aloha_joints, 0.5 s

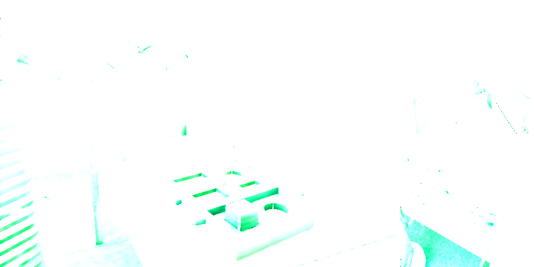R joints 52 24 72 -13 -85 -19, 582 -539 262, -15 -59 -79, 98 -20 -3, 50, tips 15 2 124, 15 91 125, 6 43 74, -10 41 66, -21 39 59. Torso joints 376. Base. Camera -665 -1342 495, 82 48 -31, 51 -86 2
[0.916, 0.420, 1.264, -0.223, -1.488, -0.339, 0.52, 0.015, 0.002, 0.124, 0.015, 0.091, 0.125, 0.006, 0.043, 0.074, -0.010, 0.041, 0.066, -0.021, 0.039, 0.059, 0.376, 0.000, 0.000, 0.000]

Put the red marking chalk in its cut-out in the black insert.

[0.916, 0.424, 1.263, -0.219, -1.485, -0.339, 0.52, 0.015, 0.002, 0.124, 0.015, 0.091, 0.125, 0.006, 0.043, 0.074, -0.010, 0.041, 0.066, -0.021, 0.039, 0.059, 0.376, -0.004, 0.013, 0.091]
